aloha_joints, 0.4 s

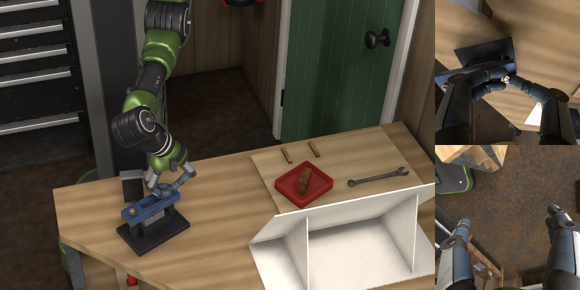R joints -2 55 20 1 -115 2, 661 -198 184, 0 0 -100, 100 0 0, 126, tips 0 -75 146, 12 74 147, -12 74 147. L joints -5 18 70 -35 -108 -63, 541 244 99, 0 0 -100, -45 89 0, 2, tips 0 10 129, 12 -8 130, -12 -9 130. Torso joints 828. Base. Camera 1667 448 1285, -74 -6 -67, -8 100 0
[-0.079, 0.307, 1.229, -0.612, -1.879, -1.106, 0.02, 0.000, 0.010, 0.129, 0.012, -0.008, 0.130, -0.012, -0.009, 0.130, -0.035, 0.957, 0.350, 0.025, -2.005, 0.037, 1.00, 0.000, -0.075, 0.146, 0.012, 0.074, 0.147, -0.012, 0.074, 0.147, 0.828, 0.000, 0.000, 0.000]

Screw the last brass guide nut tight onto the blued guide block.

[-0.098, 0.142, 1.446, -0.677, -1.394, -1.799, 0.00, 0.000, 0.005, 0.126, 0.012, -0.005, 0.129, -0.012, -0.006, 0.129, -0.035, 0.962, 0.340, 0.025, -2.000, 0.037, 1.00, 0.000, -0.075, 0.146, 0.012, 0.074, 0.147, -0.012, 0.074, 0.147, 0.828, 0.000, 0.000, 0.000]
